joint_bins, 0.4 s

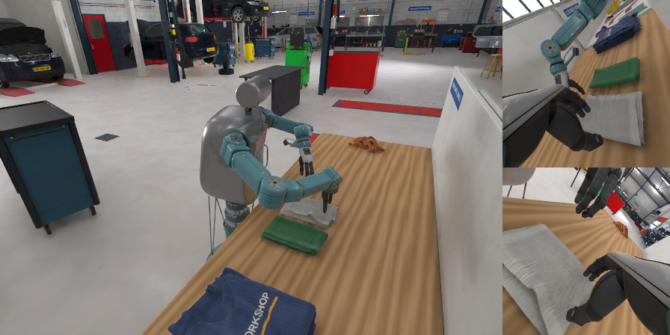R joints 82 50 -82 99 100 -58 -40, 487 -161 874, 0 -3 -100, 13 99 -3, 69, tips 15 5 124, 21 89 126, 4 89 125. L joints 73 28 -70 129 55 -73 34, 374 -27 947, -1 -11 -99, -48 87 -9, 48, tips 15 -15 125, 21 -78 125, 4 -78 125. Torso joints 261. Base. Camera 433 -1282 1623, -23 86 -45, 97 24 -3

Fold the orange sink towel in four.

115 146 134 126 159 142 89 185 128 128 128 128 128 128 128 128 128 139 141 140 137 133 91 173 126 128 128 128 128 128 128 128 128 128 128 128 128 128
